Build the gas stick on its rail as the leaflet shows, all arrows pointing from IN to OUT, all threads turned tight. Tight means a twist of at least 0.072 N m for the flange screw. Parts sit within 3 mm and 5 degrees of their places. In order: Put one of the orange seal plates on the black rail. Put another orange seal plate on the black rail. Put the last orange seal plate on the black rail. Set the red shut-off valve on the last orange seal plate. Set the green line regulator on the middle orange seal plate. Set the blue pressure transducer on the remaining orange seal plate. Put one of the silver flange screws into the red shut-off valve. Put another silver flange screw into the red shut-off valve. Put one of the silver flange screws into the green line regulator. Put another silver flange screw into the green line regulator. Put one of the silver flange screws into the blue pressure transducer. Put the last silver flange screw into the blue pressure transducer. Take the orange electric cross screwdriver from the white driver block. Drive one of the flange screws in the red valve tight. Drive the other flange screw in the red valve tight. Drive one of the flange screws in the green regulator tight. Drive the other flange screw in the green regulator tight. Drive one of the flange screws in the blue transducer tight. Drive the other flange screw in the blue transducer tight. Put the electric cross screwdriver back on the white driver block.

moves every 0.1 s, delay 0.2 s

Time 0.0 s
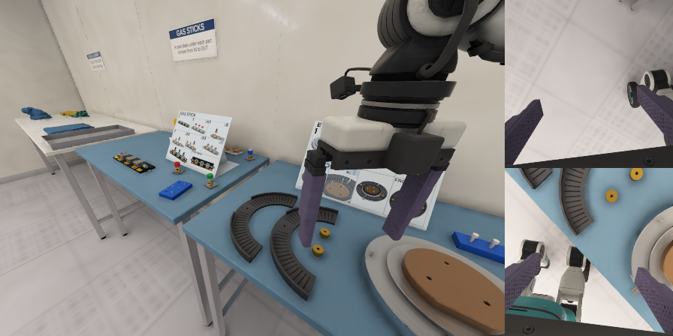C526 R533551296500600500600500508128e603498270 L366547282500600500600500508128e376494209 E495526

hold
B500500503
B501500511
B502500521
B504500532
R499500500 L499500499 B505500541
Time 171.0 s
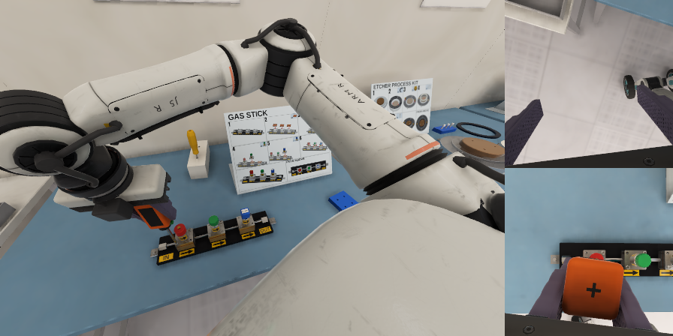C541 R445583306496596529599500513042e509511329 L359540198500600500576500565128e410488145 E459541

hold
hold
hold
hold
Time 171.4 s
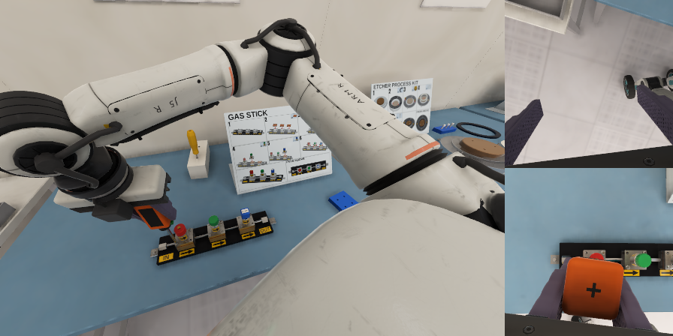C541 R445583305496596529599500513042e509511329 L359540198500600500576500565128e410488145 E459541

R501509501
hold
hold
hold
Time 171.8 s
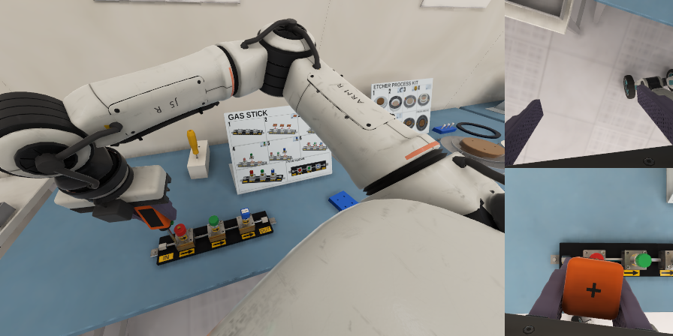C541 R445583305496595529599500513042e509511329 L359540198500600500576500565128e410488145 E459541

R500509502
hold
hold
R500509501
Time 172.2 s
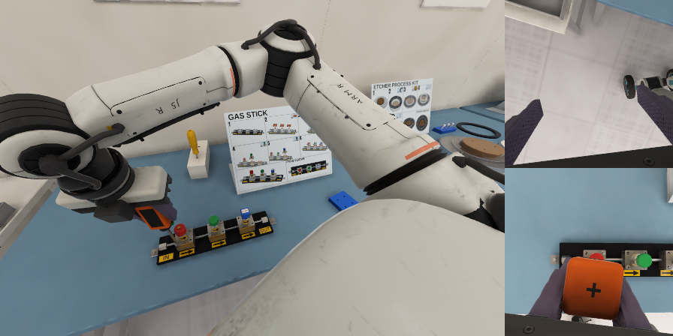C541 R445584306495596529599500514042e509511329 L359540198500600500576500565128e410488145 E459541

hold
hold
hold
hold
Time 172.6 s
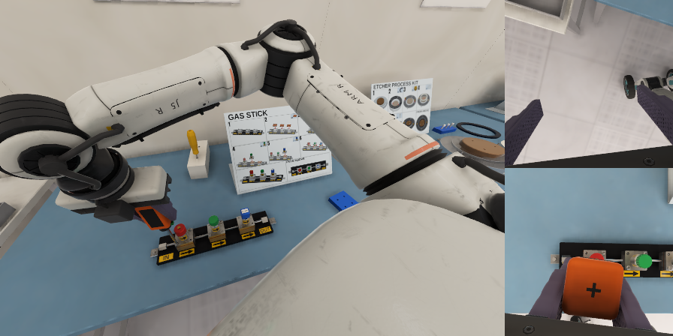C541 R445584305495595529599500515042e509511329 L359540198500600500576500565128e410488145 E459541

hold
hold
R501500502
R501490502
R501474501
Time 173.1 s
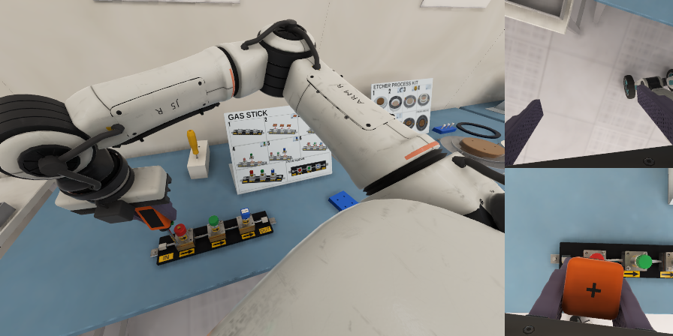C541 R445584305495595529599500515042e509511329 L359540198500600500576500565128e410488145 E459541

R501457502
R507448509
R513473516
R513497523
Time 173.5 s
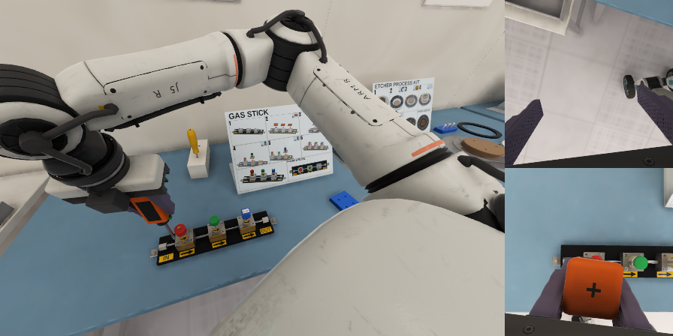C541 R446572306495596529599501513042e513506329 L359540198500600500576500565128e410488145 E459541

R513513521
R508524512
R503529503
R500524500
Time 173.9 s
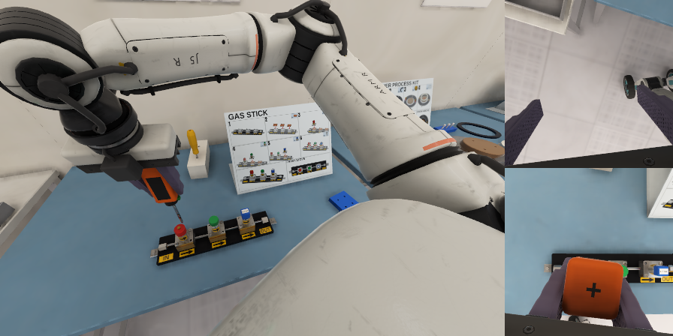C541 R452572315496596529599501513042e520509333 L359540198500600500576500565128e410488144 E459541

R499516499
R500507499500499500500
hold
R500499500500500500500
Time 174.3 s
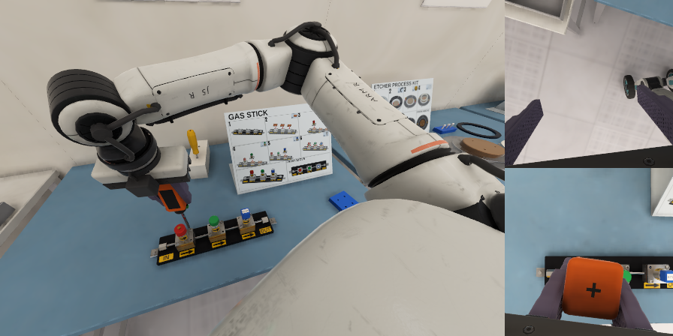C541 R452582315496596529599500514042e519512334 L359540198500600500576500565128e410488145 E459541

hold
R500500500
R500502500
R500505500
R500506500
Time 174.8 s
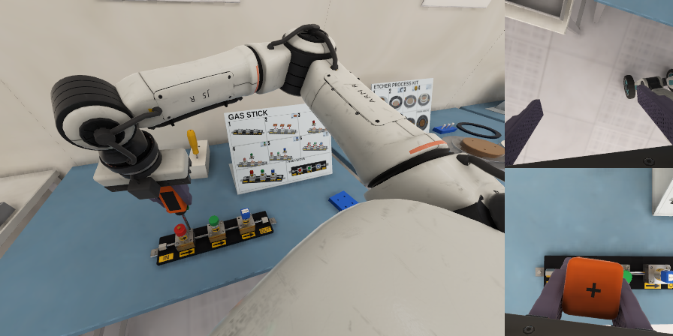C541 R452582315496596529599500514042e519513334 L359540198500600500576500565128e410488145 E459541

R500508500
hold
R500509501
hold
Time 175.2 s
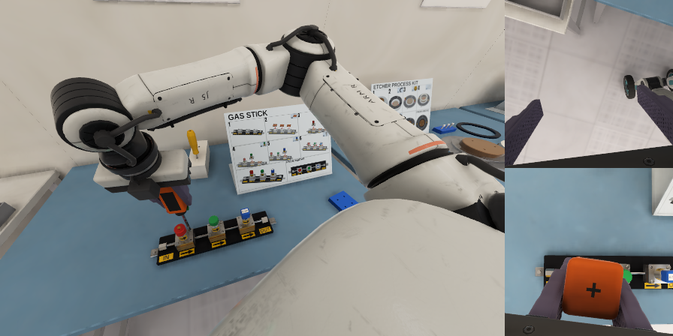C541 R452583315496595530599500514042e518513334 L359540198500600500576500565128e410488145 E459541

hold
hold
R500509501
R500510501
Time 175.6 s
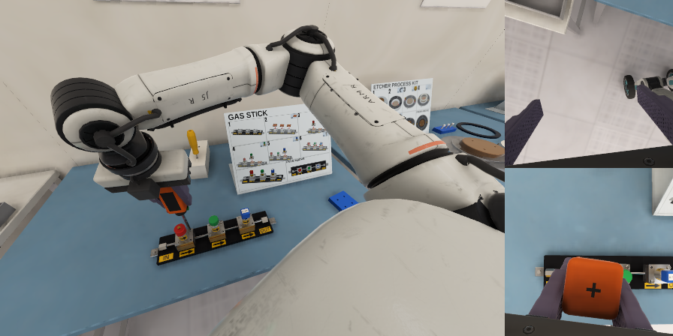C541 R452583315496595529599500514042e518513334 L359540198500600500576500565128e410488145 E459541

hold
hold
hold
hold
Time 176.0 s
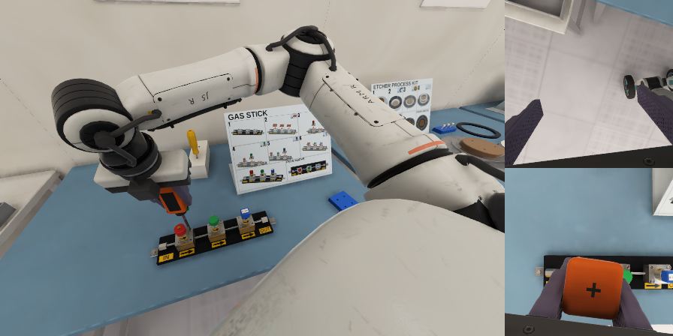C541 R451583315496595530599500514042e518513334 L359540198500600500576500565128e410488145 E459541

hold
hold
R500510501
hold
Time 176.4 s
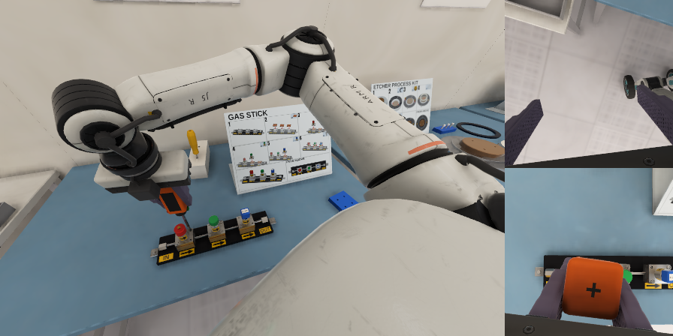C541 R452583315496595529599500514042e518513334 L359540198500600500576500565128e410488145 E459541

hold
hold
hold
hold
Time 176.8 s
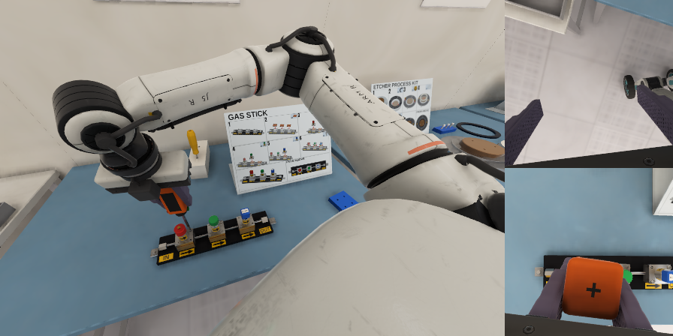C541 R452583315496595529599500514042e518513334 L359540198500600500576500565128e410488145 E459541

R500510501
hold
hold
hold
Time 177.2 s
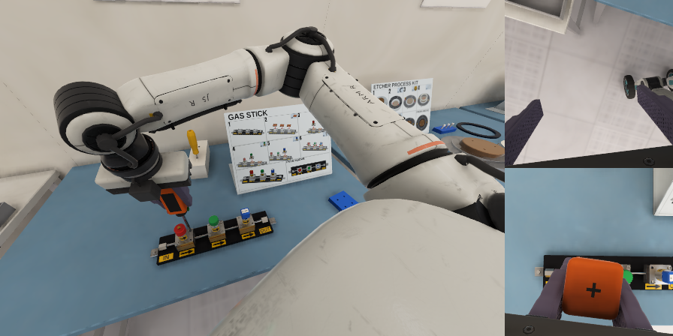C541 R451584315496595530599500515042e518513334 L359540198500600500576500565128e410488145 E459541

hold
hold
hold
hold
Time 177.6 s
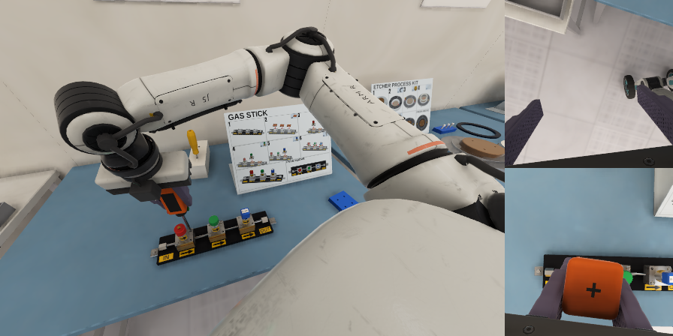C541 R451584315496595529599500516042e518513335 L359540198500600500576500565128e410488145 E459541

hold
hold
R501499501
R503491500
R514485498
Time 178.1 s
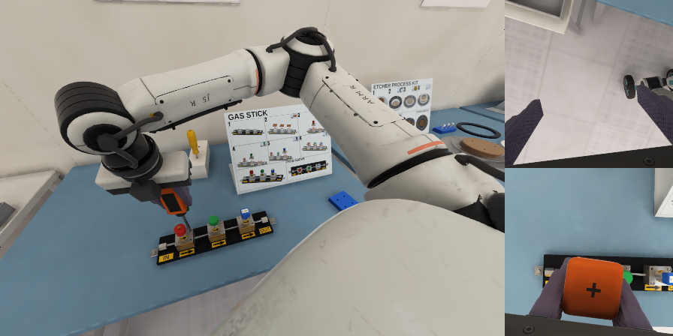C541 R452583315495595529599500516042e519513334 L359540198500600500576500565128e410488145 E459541

R527480494
R539480491
R537492490499502496500
R520508495
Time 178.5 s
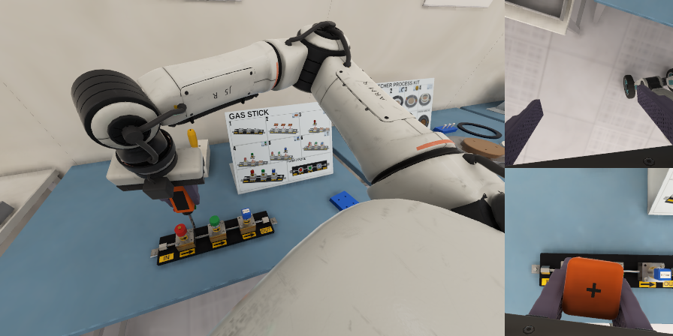C541 R461579313494595530599501514042e526511336 L359540198500600500576500565128e409488145 E459541

R507512499
R502507499
R501501499
hold
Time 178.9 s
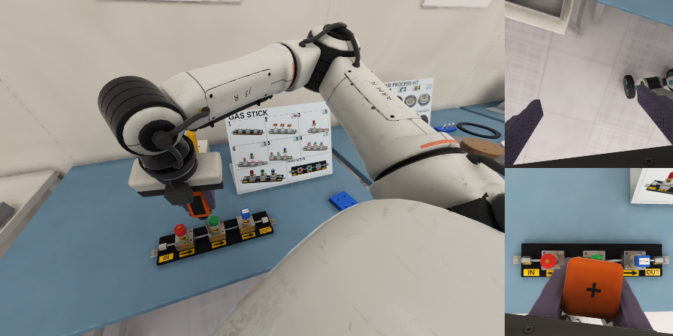C541 R467582311496596529599500513042e529512337 L359540198500600500576500565128e410488145 E459541

hold
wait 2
R500501500
R499503500
R500505500
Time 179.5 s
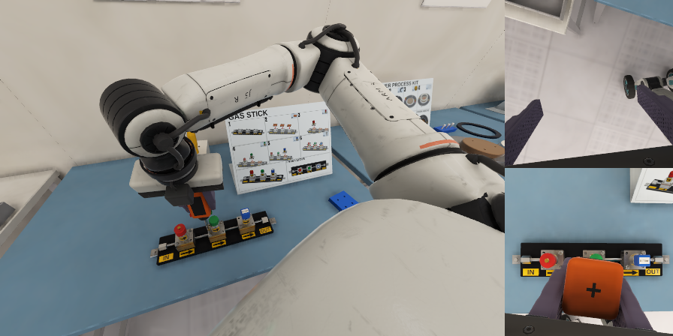C541 R467582311496596529599500513042e529512337 L359540198500600500576500565128e410488145 E459541

R500507500
hold
R500508500
hold
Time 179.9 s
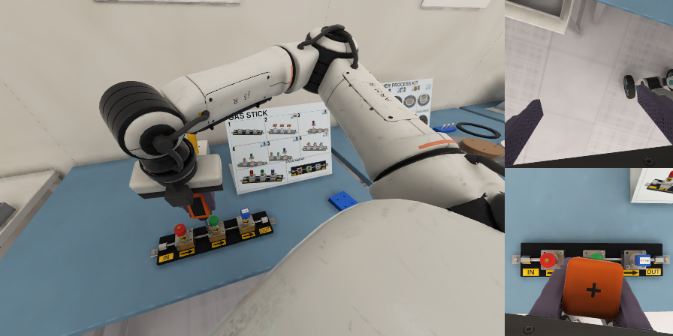C541 R467583312496595529599500513042e529513337 L359540198500600500576500565128e410488145 E459541

hold
R500508501
hold
R500508501
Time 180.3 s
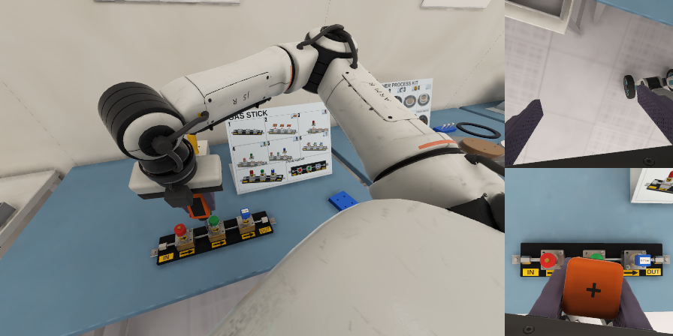C541 R467583311496595530599500513042e528513337 L359540198500600500576500565128e410488145 E459541

hold
R500508500
hold
R500508501
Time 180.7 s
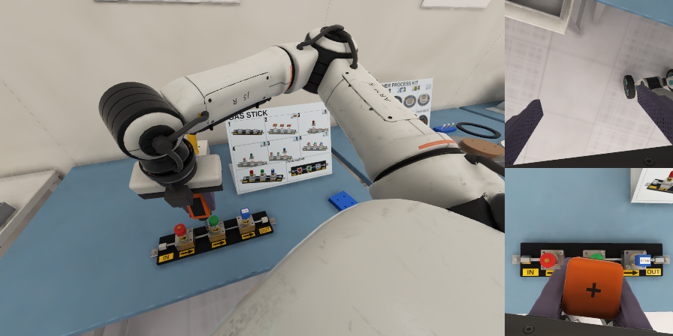C541 R467583312496595529599500513042e528513337 L359540198500600500576500565128e410488145 E459541

R500508501
hold
hold
R500508500
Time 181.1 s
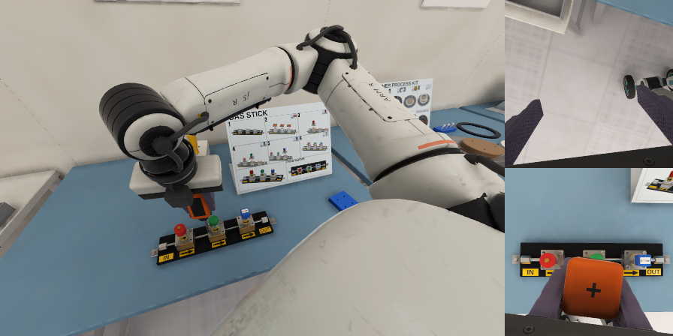C541 R467583312496596529599500513042e528513337 L359540198500600500576500565128e410488145 E459541

hold
R500508501
R500508501
hold
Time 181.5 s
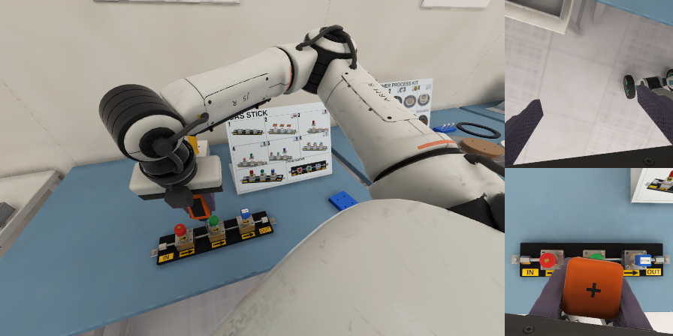C541 R467583312496595530599500513042e528513337 L359540198500600500576500565128e410488145 E459541

hold
R500508500
hold
hold
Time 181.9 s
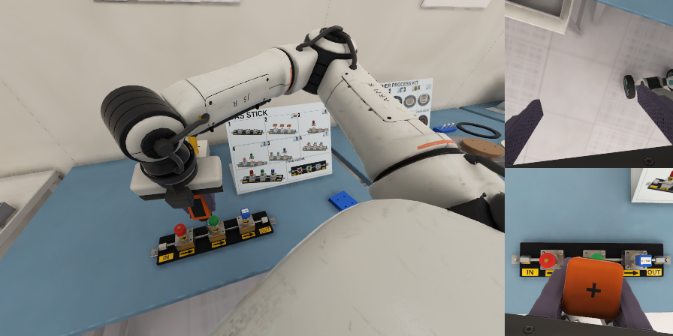C541 R467584311496595529599500514042e528513337 L359540198500600500576500565128e410488145 E459541

R500508501
hold
hold
hold
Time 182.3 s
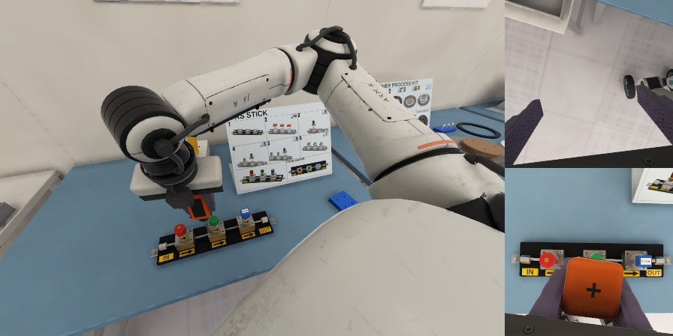C541 R466584312496595529599499515042e528513338 L359540198500600500576500565128e410488145 E459541

hold
hold
hold
hold
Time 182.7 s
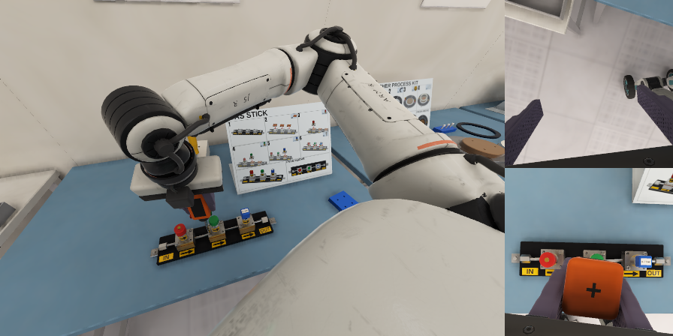C541 R466584312496595529599500515042e528513338 L359540198500600500576500565128e410488145 E459541

hold
hold
hold
hold
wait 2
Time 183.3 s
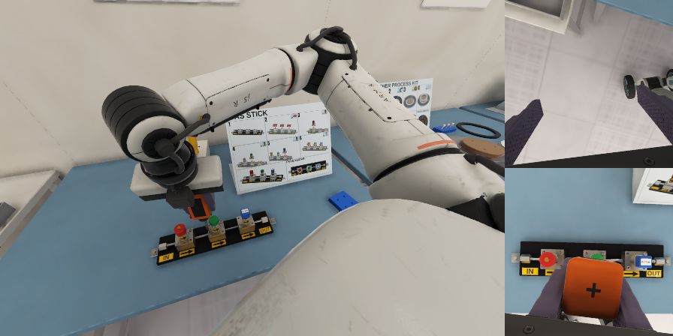C541 R466584312496595529599500515042e529513338 L359540198500600500576500565128e410488145 E459541

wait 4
R500500501
R500489501
R500473500
R501457501
R508456506
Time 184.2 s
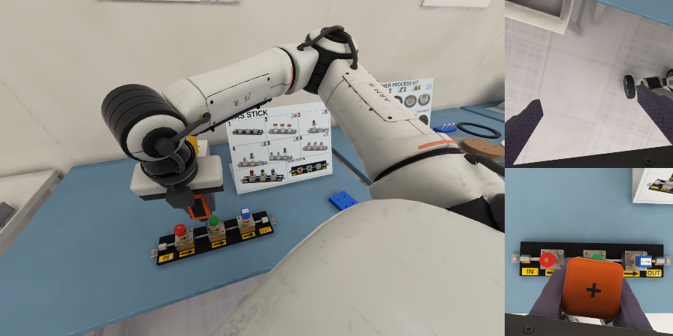C541 R467580311496596529599500514042e530512336 L359540197500600500576500565128e410488144 E459541

R513476517
R514496523
R513513521
R508525511
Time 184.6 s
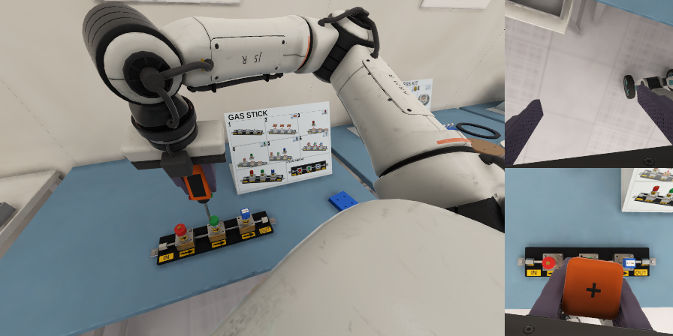C541 R470568317496596529599500513042e538509337 L359540197500600500576500565128e410488145 E459541

R503529503e502511504
R500524500e499509503
R500516500500499500500e499505501
R500508500e501503501
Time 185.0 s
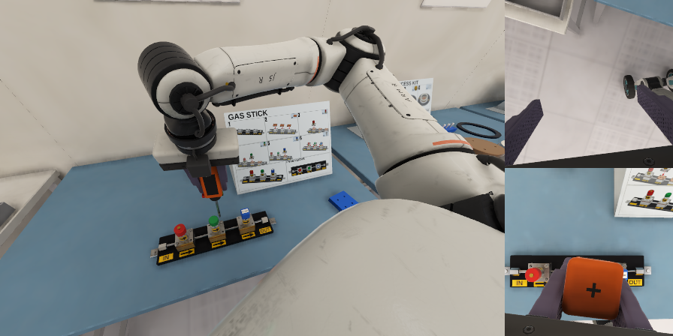C541 R474580321496596529599500513042e541515339 L359540198500600500576500565128e410488145 E459541

hold
R500499499
hold
hold
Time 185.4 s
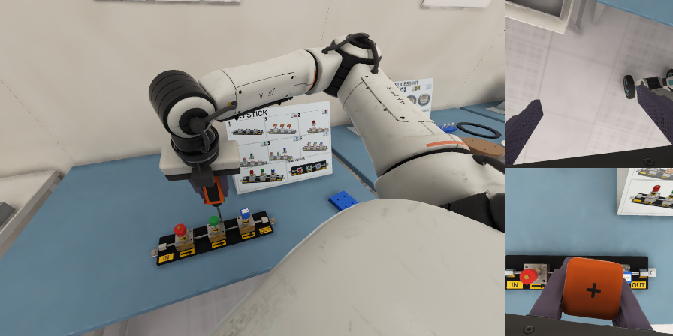C541 R473582321496596529599500514042e541515340 L359540198500600500576500565128e410488145 E459541

hold
R500501500
R500503500
R500505500
R500507500
hold
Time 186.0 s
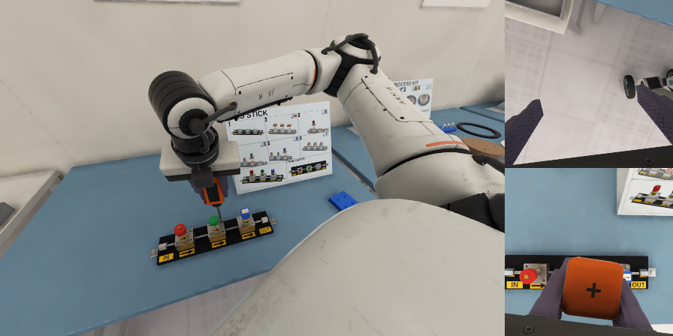C541 R473583321496596529599500514042e541516340 L359540198500600500576500565128e410488145 E459541

R500508500
hold
R500509500
hold
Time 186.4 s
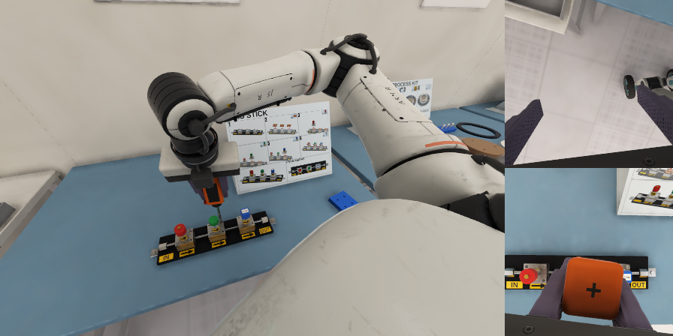C541 R473583321496595530599500514042e540515340 L359540198500600500576500565128e410488145 E459541

hold
hold
hold
hold
